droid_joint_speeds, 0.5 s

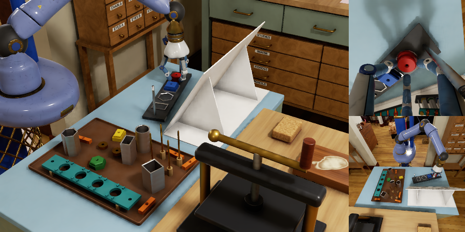R joints -72 55 -37 79 32 56 -2, 432 417 837, 5 -3 -100, 85 52 3, 40, tips 0 -32 147, 27 16 146, -18 10 144. Torso joints 505. Base. Camera 1264 -802 1660, -48 68 -56, 83 56 -3

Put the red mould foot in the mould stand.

[0.00, 0.02, 0.01, 0.00, 0.01, -0.01, 0.00, 0.87, 0.000, 0.011, -0.005, -0.011, -0.008, -0.006, 0.010, -0.005, -0.004, 0.000, 0.000, 0.000, 0.000]
